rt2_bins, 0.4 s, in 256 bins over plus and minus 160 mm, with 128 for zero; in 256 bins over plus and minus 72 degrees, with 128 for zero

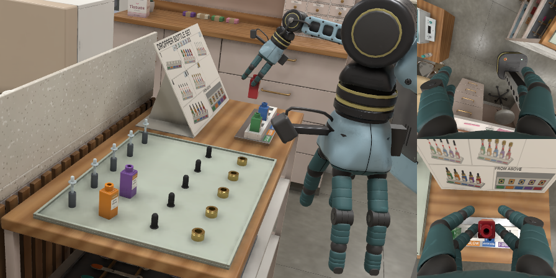R 283 -708 1025, 48 -14 -87, -29 -96 -1, 38, tips 19 -27 131, 19 27 131, -19 21 131, -19 -21 131. L 357 403 1162, 0 0 -100, 0 -100 0, 112, tips 19 66 131, 19 -66 131, -19 -66 131, -19 66 131. Base. Camera 564 903 1459, -10 -92 -38, -99 6 10

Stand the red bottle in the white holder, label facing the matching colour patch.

0 85 70 117 128 128 126 168 128 128 128 128 128 128 128 128 128 128 128 128 128 128 128 128 128 128 0 128 128 128 128 128 128 128 128 128 128 128 128 128 128 128
